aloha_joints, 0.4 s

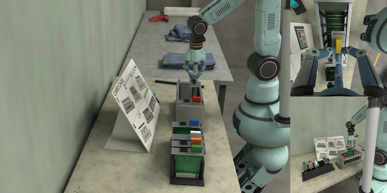R joints -11 -8 129 -10 55 -134, 294 28 1074, -3 -12 -99, -87 49 -4, 5, tips 0 -13 143, 9 8 143, -6 3 141. Torso joints 284. Base. Camera 408 1546 1668, 7 -90 -42, -100 -8 1
[-0.195, -0.143, 2.247, -0.168, 0.968, -2.331, 0.04, 0.000, -0.013, 0.143, 0.009, 0.008, 0.143, -0.006, 0.003, 0.141, 0.284, 0.000, 0.000, 0.000]

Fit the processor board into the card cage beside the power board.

[-0.214, -0.179, 2.114, -0.136, 1.149, -2.182, 0.15, 0.000, 0.014, 0.124, -0.018, -0.018, 0.113, 0.015, -0.008, 0.124, 0.284, 0.000, 0.000, 0.000]
